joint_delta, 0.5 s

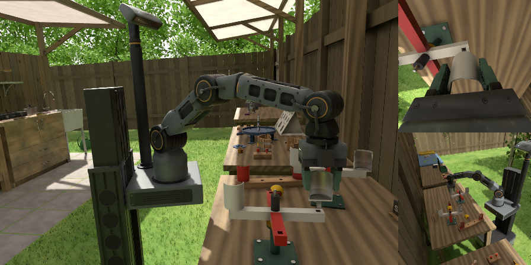R joints 50 48 55 1 77 -126, 445 -449 207, 0 1 -100, 97 -24 0, 53. Torso joints 487. Base. Camera 124 -1038 468, 6 98 -19, 100 -7 -5

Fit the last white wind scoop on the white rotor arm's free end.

R500500515500486500494 B500500500
